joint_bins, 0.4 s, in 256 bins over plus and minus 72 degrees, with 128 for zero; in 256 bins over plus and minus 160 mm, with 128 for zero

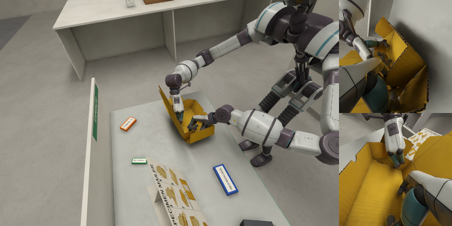R joints 77 31 -50 86 74 -69 -34, 779 -64 11, 0 0 -100, 32 95 0, 43, tips 29 13 134, 23 99 139, 8 55 93. L joints 83 48 -71 109 40 -44 -28, 780 116 38, 66 19 -73, -19 98 8, 0, tips 23 -44 133, 28 -64 134, 9 -56 76. Torso joints 429. Base. Camera 1062 719 904, -19 -68 -71, -94 34 -8

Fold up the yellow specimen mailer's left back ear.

129 135 138 143 132 122 155 107 123 127 142 128 130 138 128 128 128 128 128 128 128 128 128 128 0 128 128 128 128 127 129 128 128 128 128 128 128 128
